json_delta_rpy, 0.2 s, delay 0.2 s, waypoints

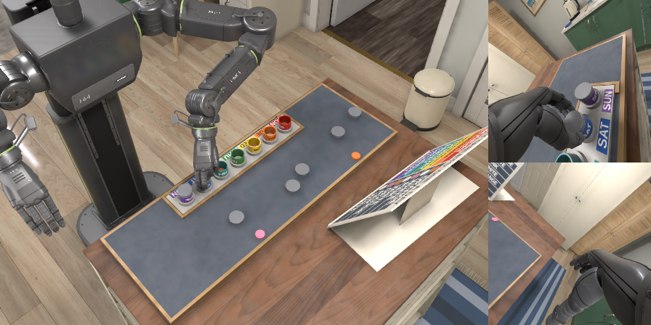R 472 -318 310, 0 0 -100, 100 0 0, 81, tips 13 -10 103, 18 89 104, 3 90 105, -11 90 102, -24 88 86. L 464 54 70, 0 0 -100, -75 66 0, 33, tips 13 -16 104, 20 -61 105, 5 -61 105, -8 -35 47, -18 -35 43. Camera 1142 -370 1106, -48 40 -78, 67 74 -3

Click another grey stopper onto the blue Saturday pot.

{"right": {"position": {"x": 0.6, "y": -0.6, "z": -0.3}}, "left": {"position": {"x": 0.0, "y": 0.5, "z": -13.9}, "rotation": {"roll": 0.2, "pitch": 0.2, "yaw": 0.1}, "grip": 0.20, "thumb": {"thumb_x": 5.1, "thumb_y": -43.6, "thumb_z": -20.1}, "index": {"index_x": -2.9, "index_y": 23.1, "index_z": -7.0}, "middle": {"middle_x": -1.2, "middle_y": 22.1, "middle_z": -8.0}, "ring": {"ring_x": -0.1, "ring_y": 0.1, "ring_z": -0.2}, "little": {"little_x": 0.5, "little_y": 0.8, "little_z": 0.6}}}
